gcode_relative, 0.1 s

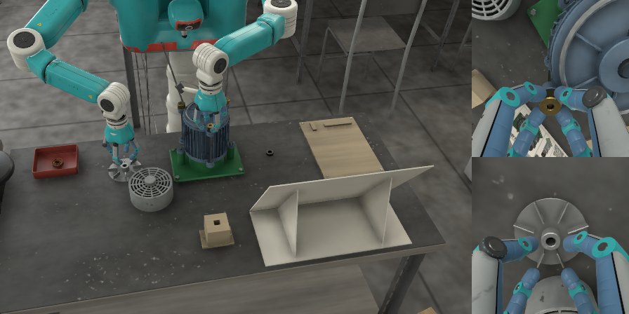R 456 -236 65, 0 0 -100, 36 93 0, 38, tips 0 -25 123, 26 0 123, 0 26 123, -25 0 123. L 538 19 218, 0 0 -100, -96 -27 0, 16, tips 0 15 123, 15 0 123, 0 -15 122, -15 0 123. Base. Camera 1606 -150 1118, -71 16 -69, 19 98 4

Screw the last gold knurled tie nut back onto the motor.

T2 G91 G1 X0.5 Y-0.7 Z0.0 A0.2 B0.2 C-11.9 S1.0
T2 M100 (thumb) 0.0 -2.0 -1.0
T2 M100 (index) -2.0 0.0 -2.0
T2 M100 (middle) 0.0 3.0 -2.0
T2 M100 (ring) 3.0 0.0 -2.0
